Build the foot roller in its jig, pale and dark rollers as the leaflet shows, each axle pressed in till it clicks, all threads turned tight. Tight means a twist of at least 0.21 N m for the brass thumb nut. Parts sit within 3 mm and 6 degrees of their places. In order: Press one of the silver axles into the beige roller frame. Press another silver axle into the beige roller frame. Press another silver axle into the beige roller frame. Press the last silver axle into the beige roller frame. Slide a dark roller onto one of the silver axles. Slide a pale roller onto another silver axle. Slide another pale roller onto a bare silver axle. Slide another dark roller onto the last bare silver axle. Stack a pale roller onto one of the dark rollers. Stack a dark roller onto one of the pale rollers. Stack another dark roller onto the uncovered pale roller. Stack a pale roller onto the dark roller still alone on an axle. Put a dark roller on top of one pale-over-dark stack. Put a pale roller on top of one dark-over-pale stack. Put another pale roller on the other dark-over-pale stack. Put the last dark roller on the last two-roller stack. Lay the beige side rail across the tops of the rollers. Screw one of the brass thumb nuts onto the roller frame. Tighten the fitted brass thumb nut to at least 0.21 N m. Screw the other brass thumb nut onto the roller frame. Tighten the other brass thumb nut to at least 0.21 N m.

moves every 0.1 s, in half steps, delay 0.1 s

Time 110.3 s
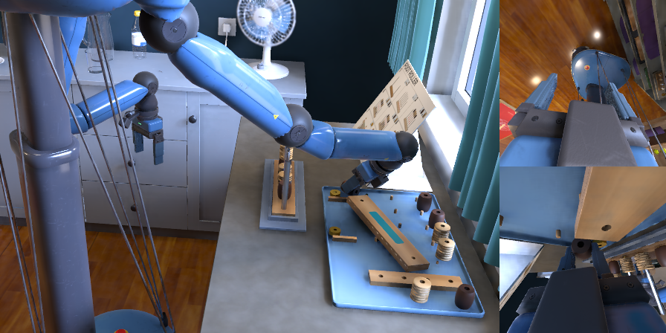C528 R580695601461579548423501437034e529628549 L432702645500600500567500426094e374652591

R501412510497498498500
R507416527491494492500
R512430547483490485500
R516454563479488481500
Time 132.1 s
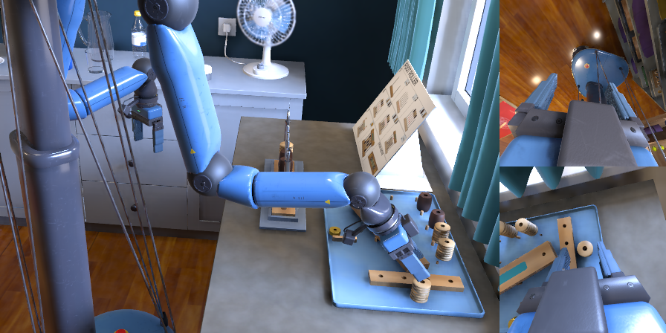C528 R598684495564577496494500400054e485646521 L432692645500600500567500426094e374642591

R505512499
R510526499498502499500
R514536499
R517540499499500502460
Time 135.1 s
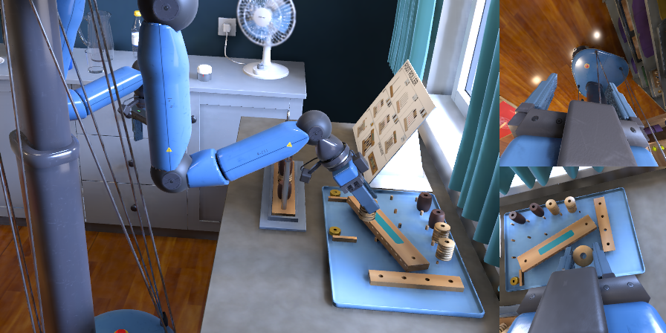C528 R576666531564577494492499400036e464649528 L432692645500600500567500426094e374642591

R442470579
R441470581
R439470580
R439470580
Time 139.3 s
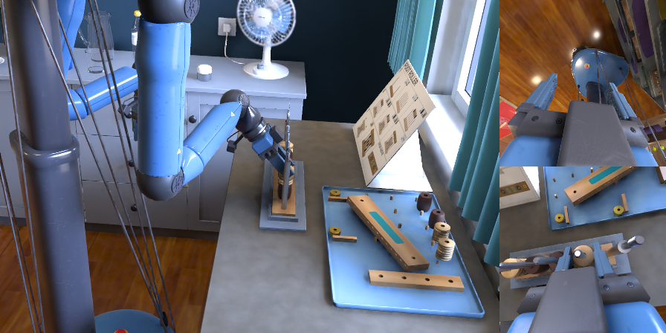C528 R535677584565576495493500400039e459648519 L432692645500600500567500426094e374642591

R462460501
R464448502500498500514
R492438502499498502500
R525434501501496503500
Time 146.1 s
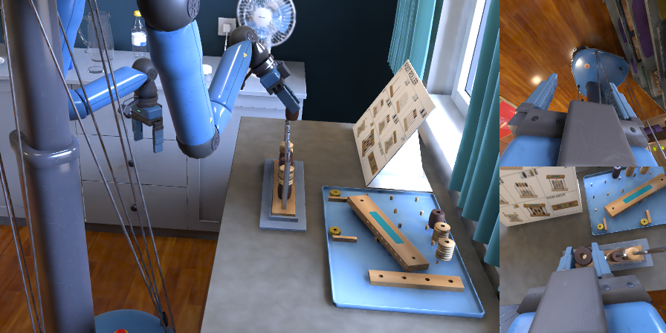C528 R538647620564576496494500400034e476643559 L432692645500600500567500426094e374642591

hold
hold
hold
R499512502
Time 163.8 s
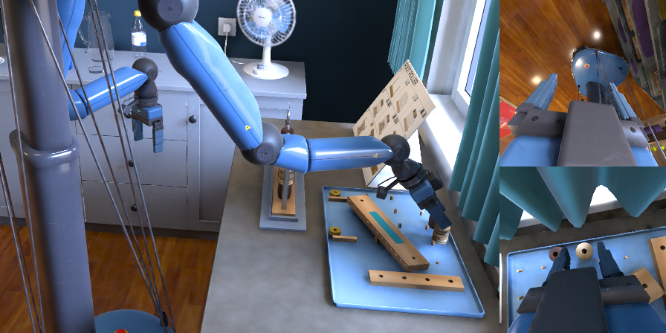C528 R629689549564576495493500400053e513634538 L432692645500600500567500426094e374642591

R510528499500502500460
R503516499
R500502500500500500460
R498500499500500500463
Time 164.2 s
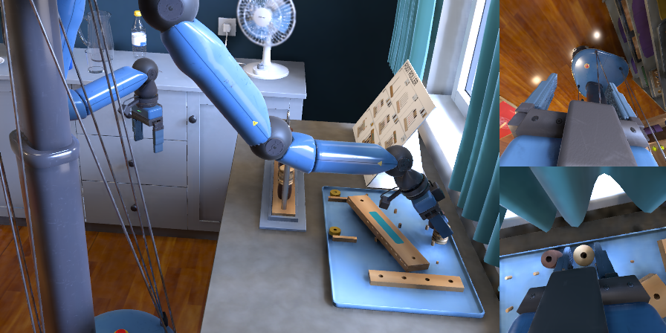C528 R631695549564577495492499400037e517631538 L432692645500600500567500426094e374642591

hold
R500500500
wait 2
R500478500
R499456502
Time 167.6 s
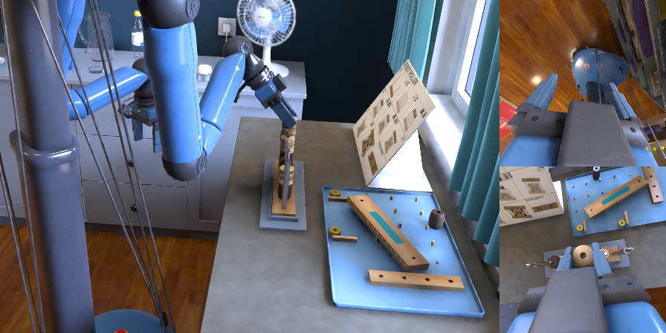C528 R535647597564577496493500400036e470648540 L432692645500600500567500426094e374642591

R501514498
R502528497498500499500
R502532497
R501534498
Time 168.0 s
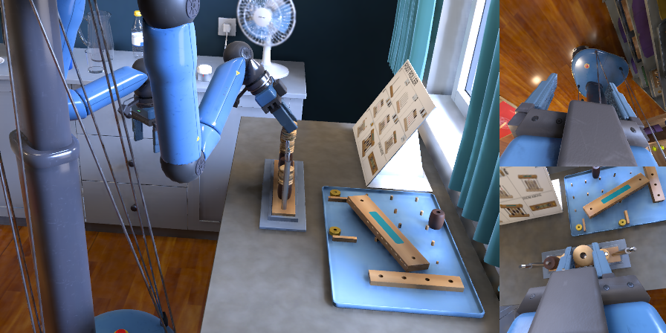C528 R536651596564577495493499400036e469648538 L432692645500600500567500426094e374642591

R500546500
R500558500
R500552500
R500538500
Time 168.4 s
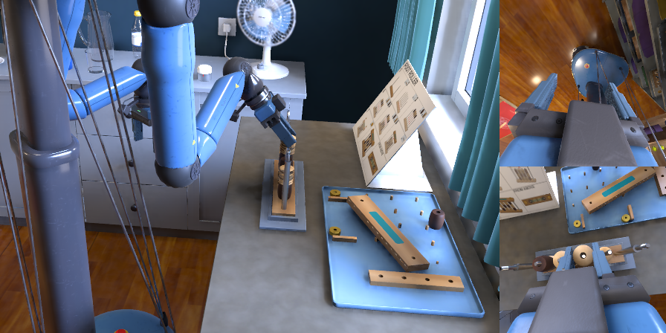C528 R536662596564577495493499400036e466649534 L432692645500600500567500426094e374642591

R500520500
hold
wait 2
R500500500500500500510
R500498500500500500504
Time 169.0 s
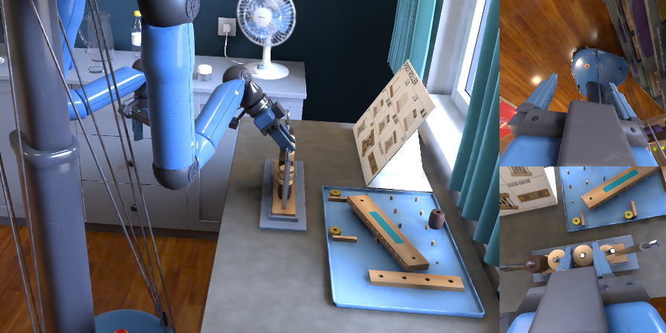C528 R536666596564577495493499400036e465649532 L432692645500600500567500426094e374642591

hold
hold
R501500503
hold
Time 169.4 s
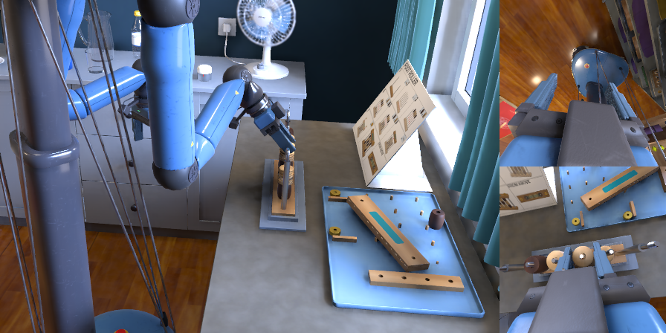C528 R536665596564577495493499400040e465649532 L432692644500600500567500426094e374642591

hold
hold
hold
R486488501
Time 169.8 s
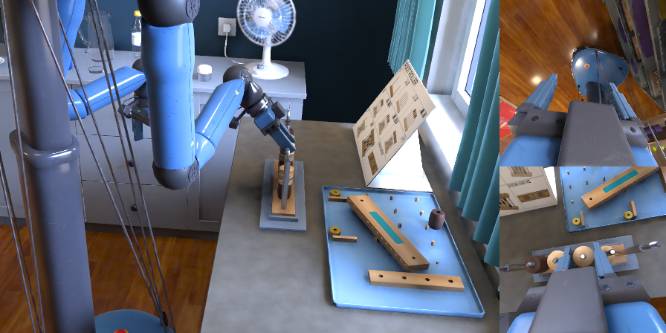C528 R536666596564577495493499400040e465649532 L432692645500600500567500426094e374642591

R471474502
R464464502
R468462500500500500514
R495468492
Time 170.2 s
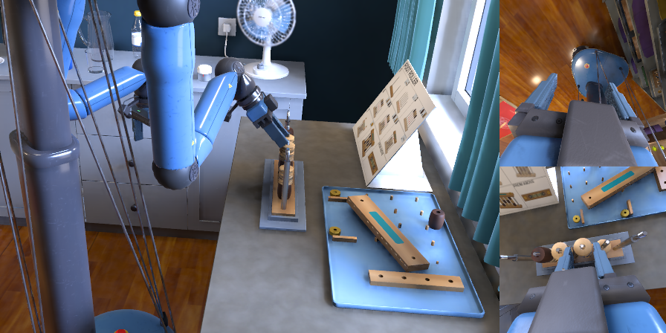C528 R530660597564576495494500400040e465649532 L432692645500600500567500426094e374642591

R528480484
R560492477
R583500473
R594504470
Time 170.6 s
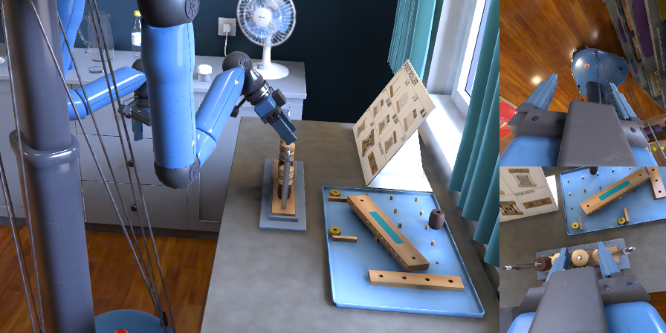C528 R538656592564577495493499400054e466649533 L432692645500600500567500426094e374642591

R596508471
R598512472
R598518472
R598522472
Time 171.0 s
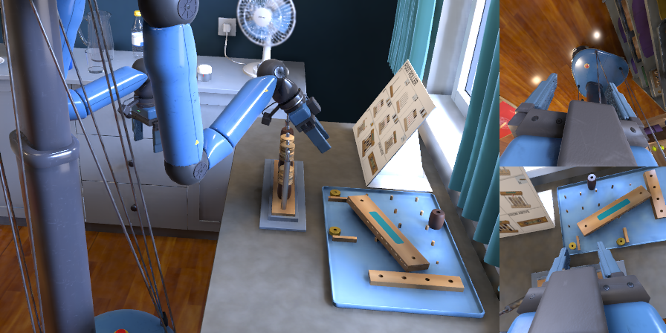C528 R559658586564577495493499400054e471648536 L432692645500600500567499426094e374642591

R597528474500502500500
R596534475
R595538477
R592540478
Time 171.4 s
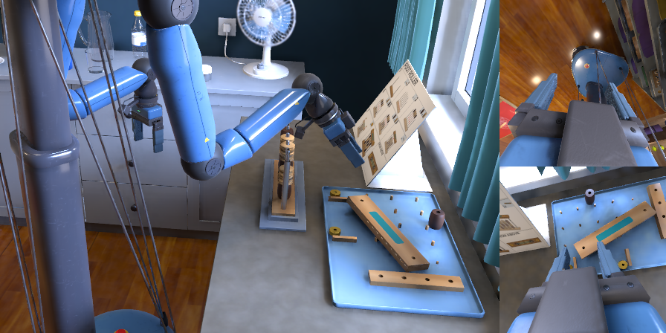C528 R580665580563577495492499400054e480647540 L432692645500600500567500426094e374642591

R590540477
R591540475
R593538476501500498500
R594536474
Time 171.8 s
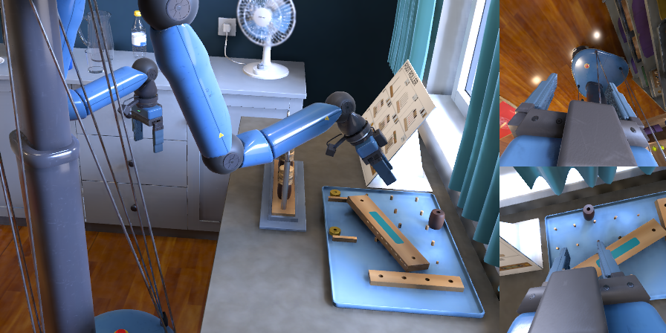C528 R603675573564577495492499400054e494643543 L432692645500600500567500426094e374642591

R593534472
R589532471
R581528473
R563520479
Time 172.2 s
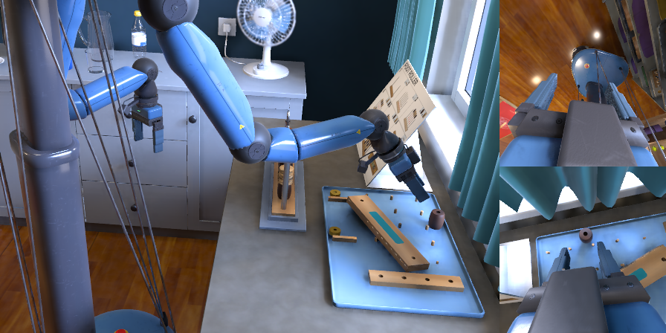C528 R621681567564577495492499400054e506637544 L432692645500600500567500426094e374642591

R541512485
R519506495
hold
R500498500
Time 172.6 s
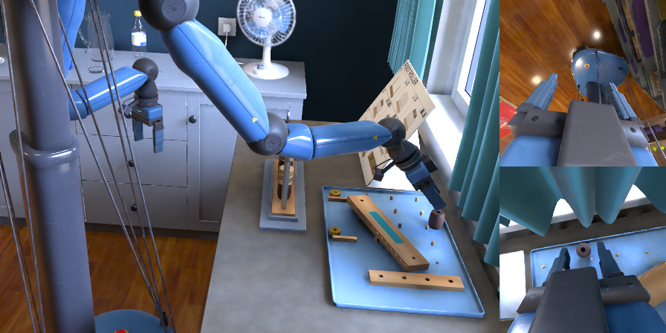C528 R629684565564577495492500400054e515632544 L432692645500600500567500426094e374642591

hold
R500502500
R504514500
R511526502
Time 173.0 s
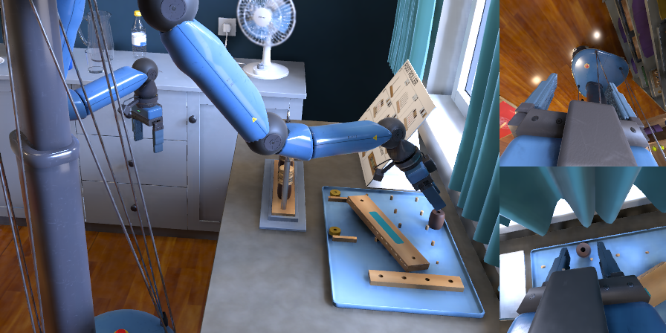C528 R629685565564577495492500400054e515632544 L432692645500600500567500426094e374642591

R513536501
R516540500500498500460
R513536501500498500460
R511526502500500500460
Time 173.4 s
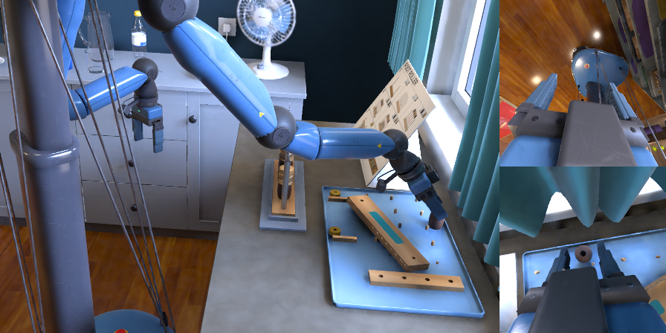C528 R632693565564577495493500400054e519628545 L432692645500600500567500426094e374642591

R504514500
R500504500500500500460
R497502501500500500490
R498502499500500500490
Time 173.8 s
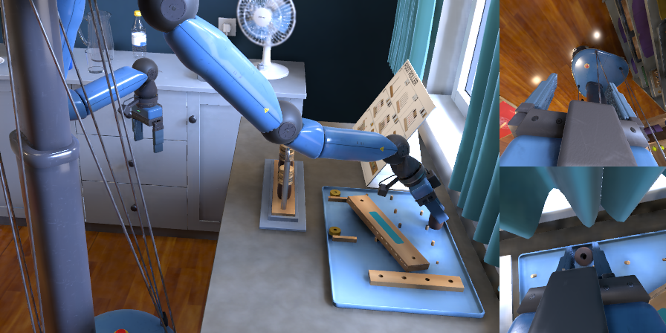C528 R633695565564576495493500400036e523625546 L432692645500600500567500426094e374642591

R498502499500500500490
hold
R500502500
hold
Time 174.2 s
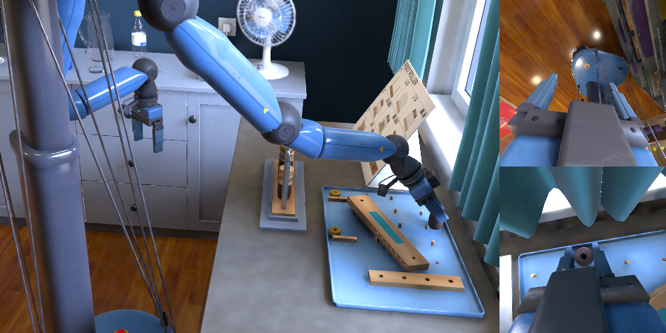C528 R633695565565576495493500400036e522626546 L432692645500600500567500426094e374642591

hold
R500482500
R497460501
R492436502
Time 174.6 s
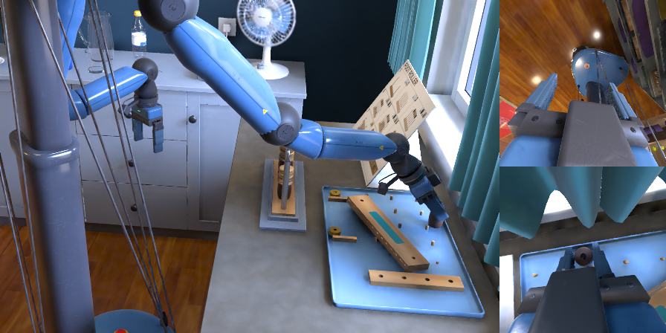C528 R633693565564576495493499400036e522626546 L432692645500600500567500426094e374642591

R477422503
R453432509
R429448514
R415460515500500500500
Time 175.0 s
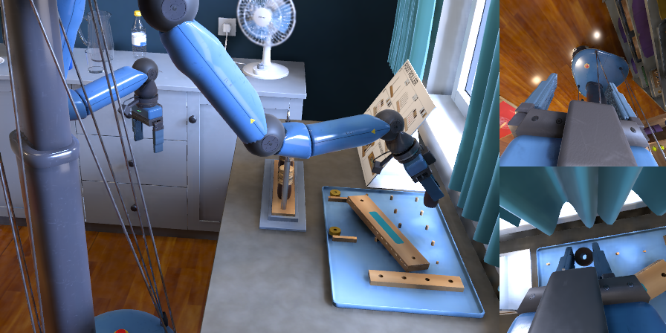C528 R625678566564576495493500400036e513633544 L432692645500600500567500426094e374642591

R406464517
R404466517
R404466517
R404464517
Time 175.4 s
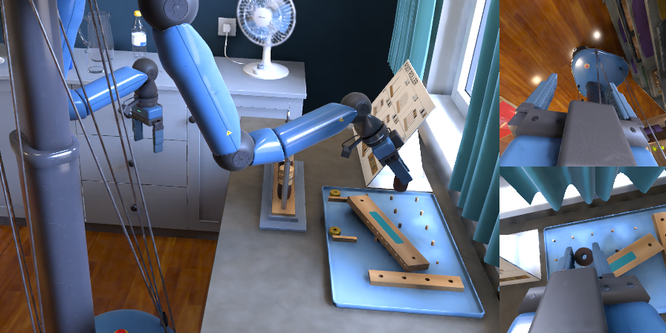C528 R605670570564576495493500400036e497642542 L432692645500600500567500426094e374642591

R404464517
R404466517
R403466519
R404466518
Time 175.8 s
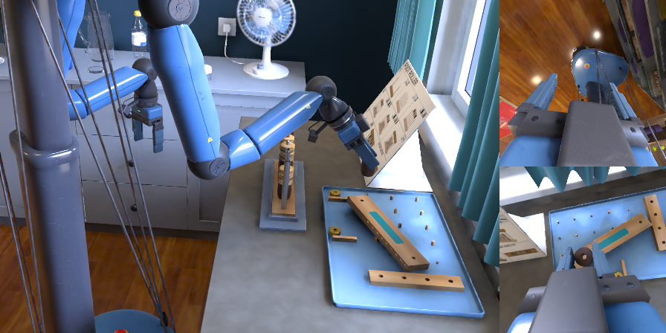C528 R581661575564576496493500400036e480647539 L432692645500600500567500426094e374642591

R404466518
R404466518
R404466518
R403464519
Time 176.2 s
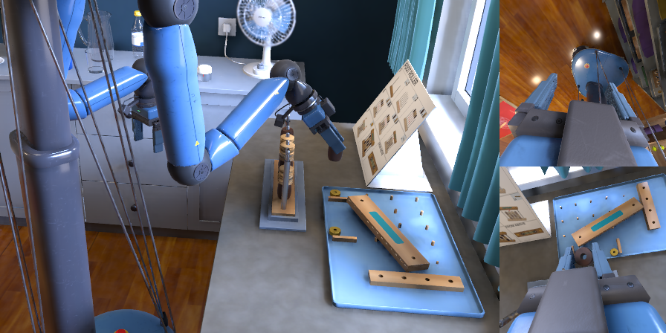C528 R562654579565576495493500400036e473648536 L432692645500600500567500426094e374642591

R405464519500500500500
R411470517
R419476515
R442490512
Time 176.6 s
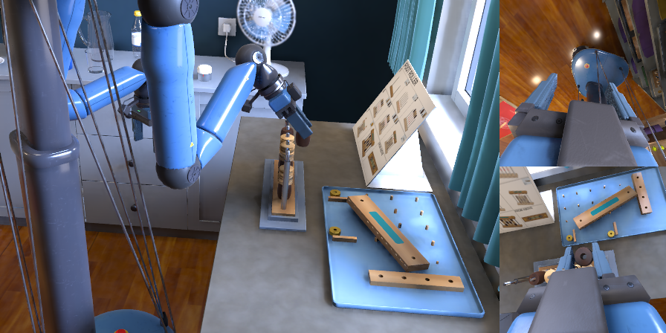C528 R541647583565576496494500400036e467649532 L432692645500600500567500426094e374642591

R467504508
R486508504
hold
hold
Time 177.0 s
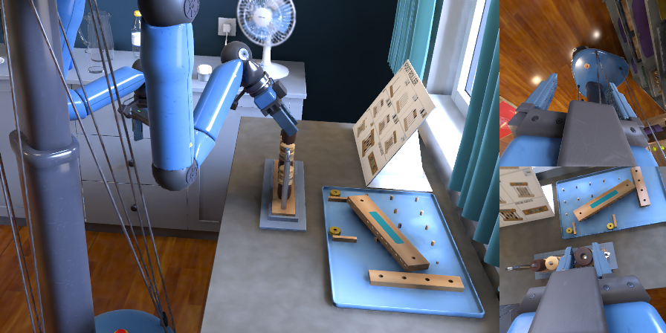C528 R535647584564576495493500400036e465649531 L432692645500600500567500426094e374642591

hold
R499514502
R497528501
R498532499
R500534500
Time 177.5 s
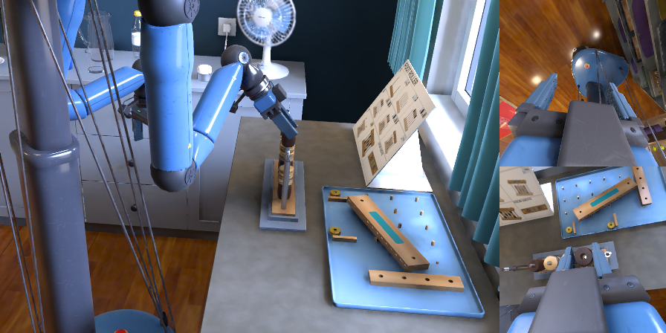C528 R535650584564576495493500400036e464649529 L432692645500600500567500426094e374642591

R500546500
R500558500
R500552500
R500536500
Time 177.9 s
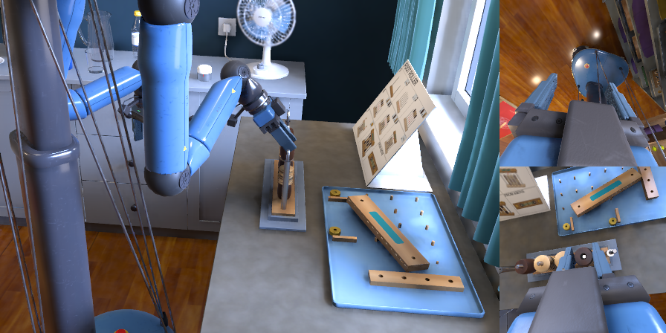C528 R535660584565576495493500400036e461649524 L432692645500600500567500426094e374642591

R500518500
R498506499
hold
hold
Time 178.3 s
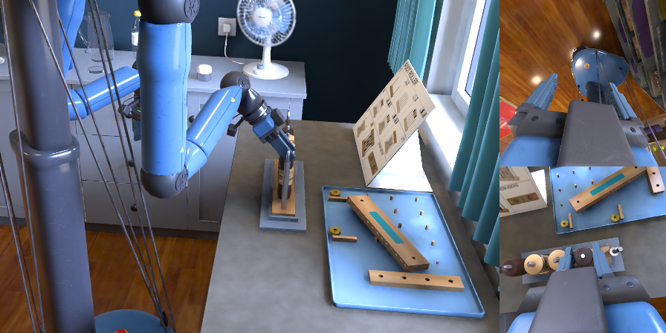C528 R535665584564576495493500400036e460649522 L432692645500600500567500426094e374642591

R500498500500500500510
R500498500500500500503
hold
hold
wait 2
